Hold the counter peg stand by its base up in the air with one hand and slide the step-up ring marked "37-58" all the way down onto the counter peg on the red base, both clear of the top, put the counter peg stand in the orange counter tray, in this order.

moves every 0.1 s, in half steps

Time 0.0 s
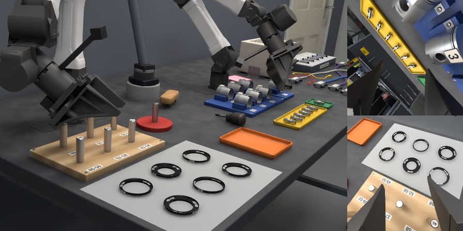C518 R483567453578562495502489401075 L592570577556559442523556579075

R500500500500500500475
R503498503496494504500 L499496499
R509496508490486507500 L496492496497502503500
R519494515479472516500 L490484488495506506500
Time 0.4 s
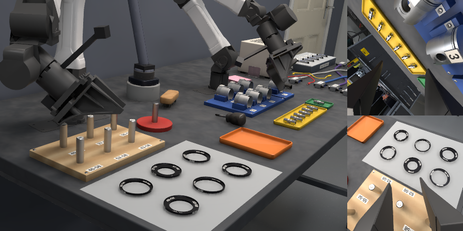C518 R484566454576565497509485401050 L592569577554559441523557579075

R529492522470456524500 L484474479492510509470
R533488526461448529500 L478472471492512512500
R532488530458446530500 L469474463489516514500
R529488536457446528500 L465480456488518516500
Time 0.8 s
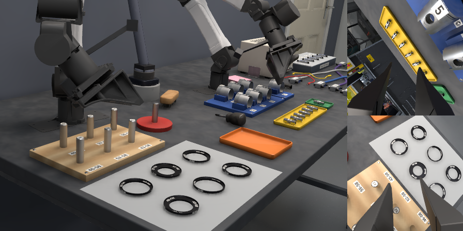C518 R491565460562578504546467418050 L587564570544559432525564573045

R528490540457446528500 L463484454488516516500
R527490547454446525500 L460486452488518516500
R526490552453446524500 L460484452488518516500
R521490556450446521500 L460484449488518516500
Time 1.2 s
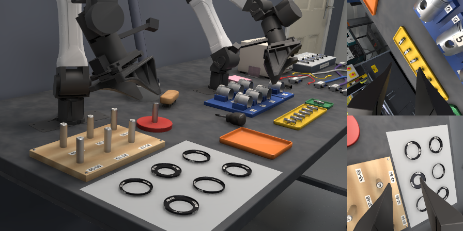C518 R496563470546589498578458454050 L580562561530558424525572565045

R519492559448448520500 L460484446486518515500
R513494565448448517500 L463486452488518513500
R509498569448448514500 L466486457489516512500
R502504571449448513500 L475488468492512509500
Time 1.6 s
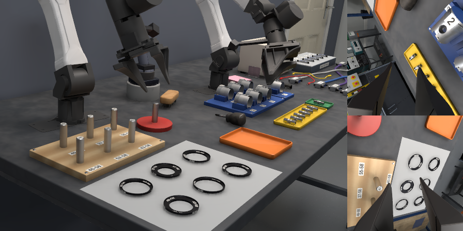C518 R499562483540589481591459501050 L573560552517554417524579556045

R497508574448448511500 L482490478495510506500
R494512574448450509500 L491492486
R491514574448450506500
R484520573448448503500
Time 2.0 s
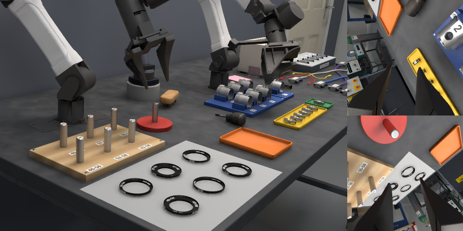C518 R498564498546582465584473546050 L571560550514553416524580555045

R477526571448448500500
R472532567449450499500
R474538563450452497500
R476540552459460497500
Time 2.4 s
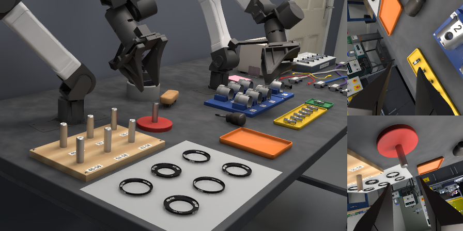C518 R493571512561568459561493579050 L571560550514553416524580555045

R481534535472472495500
R489524517484486499500
hold
hold
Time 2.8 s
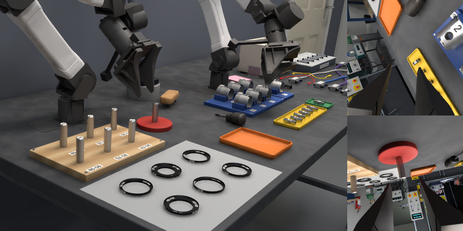C518 R492575516566563459553500585050 L571560550514553416524580555045

hold
R504508490497502500500
R511516483496502502500
R520526475496504502500
R529530472497504503500
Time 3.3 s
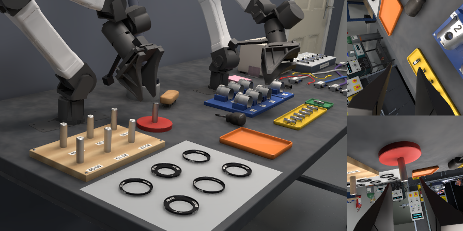C518 R494577513564563456555502584050 L571560550514553416524580555045

R529532472497504503500
R529530475
R522526482497502503500
R515520487
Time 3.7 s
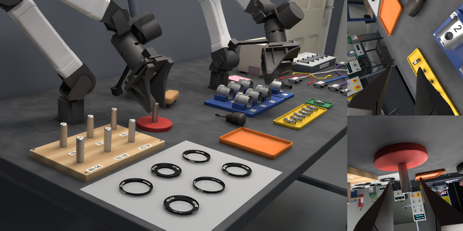C518 R499583508562563454557504582050 L571560550514553416524580555045

R508512491499500501500
R503506497
hold
R500502500500500500460
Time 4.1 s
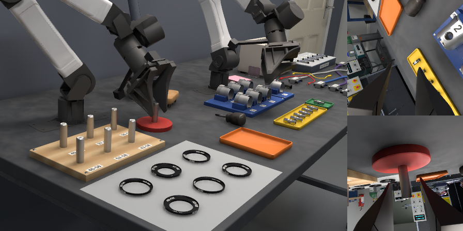C518 R500584507562563454557505582050 L571560550514553416524580555045

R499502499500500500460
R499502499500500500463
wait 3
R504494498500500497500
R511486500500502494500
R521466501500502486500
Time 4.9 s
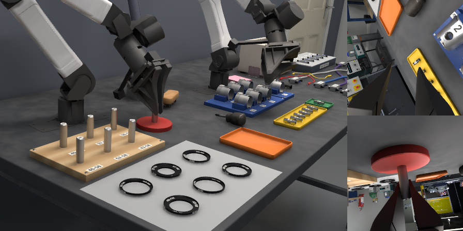C518 R501584507562563454557504582014 L571560550514553416524580555045

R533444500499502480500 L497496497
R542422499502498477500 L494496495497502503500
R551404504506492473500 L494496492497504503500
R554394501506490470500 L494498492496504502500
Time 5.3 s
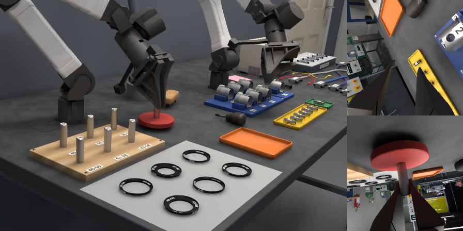C518 R503578507566562457553502585016 L571559549512552416524581554045

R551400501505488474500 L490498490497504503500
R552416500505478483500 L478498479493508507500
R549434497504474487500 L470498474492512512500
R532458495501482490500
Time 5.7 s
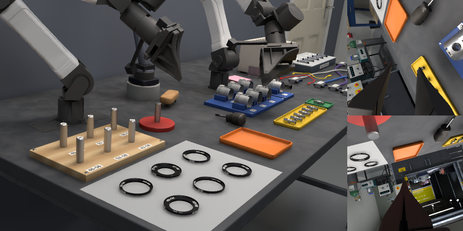C518 R513561507578554469541492591000 L567559546506549413523584549045

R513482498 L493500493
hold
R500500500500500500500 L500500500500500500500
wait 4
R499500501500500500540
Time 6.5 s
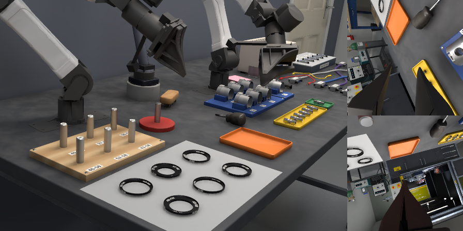C518 R514559507580553471538492592000 L566559545504549413522585548045

R490508502500502503540
R476520505497506506540
R455538513496510510521
R435556519495514517500
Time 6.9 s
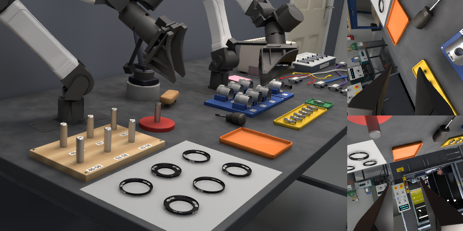C518 R510563509577555468542494591050 L566559545504549413522585548045

R426566521495516520500
R426564521495516517500
R444548513495512511500
R462532508496508507500
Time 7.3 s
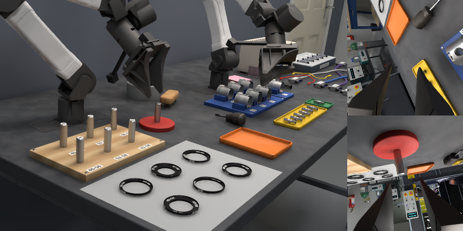C518 R497575513567562459550502586050 L566559545504549413522585548045

R480518503
hold
R496502499499502501500
hold
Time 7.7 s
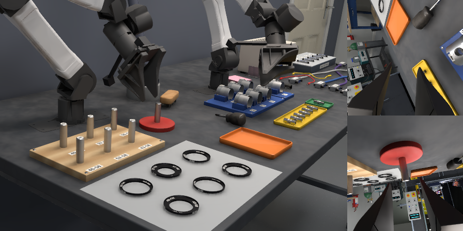C518 R494577513565563458552504586050 L566559545504549413522585548045

R499500499
R504500498
R511508494500502500500
R519516488
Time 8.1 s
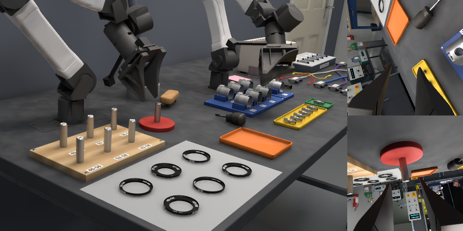C518 R495577513565563457552504585050 L566559545504549413522585548045

R528528482500504503500
R533534479500504503500
R528530479
R521524484
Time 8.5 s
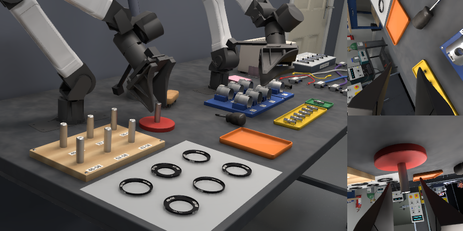C518 R501583509563564455555505584050 L566559545504549413522585548045

R512516490
hold
hold
R500502500500500500460
R500502500500500500460
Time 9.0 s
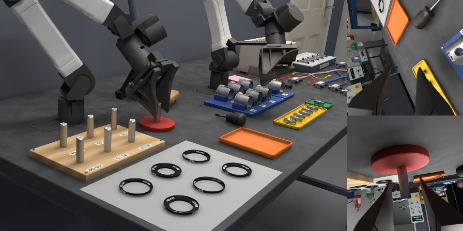C518 R502584508563564456555504584050 L566559545504549413522585548045

R499502499499500501460
hold
R499502499500502500460
R499502499500502500500
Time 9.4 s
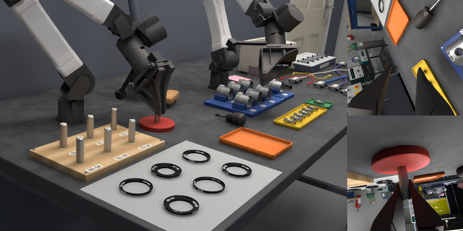C518 R502585508563564456554505584014 L566559545504549413522585548045

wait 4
R504494498500502497500
R510484498500502494500
R521466501500504486500
R534442502501502479500
R550400500503494473500 L496500496499502501500
R567360502508482469500 L490500490497504503500
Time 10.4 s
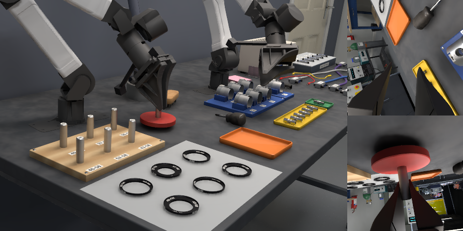C518 R504579508565564459550504586014 L566559544504548412522585548045

R586346499510474463500 L480500481493508507500
R599354497510470460500 L470500474492512512500
R605376494509468459500 L464502469492514514500
R609388493506466459500 L461500466489516514500
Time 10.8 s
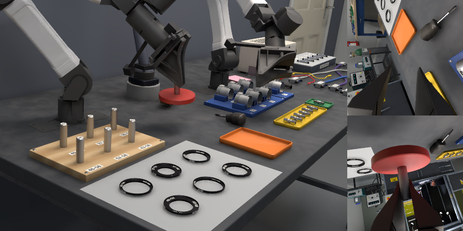C518 R515565508576562481528494596014 L560558539494543410520589541045

R613394491504464457500 L456500462489518514500
R619394491504464455500 L456500462491518516500
R619392491504464455500 L456498462489518517500
R619392491504462455500 L458496463488516516500
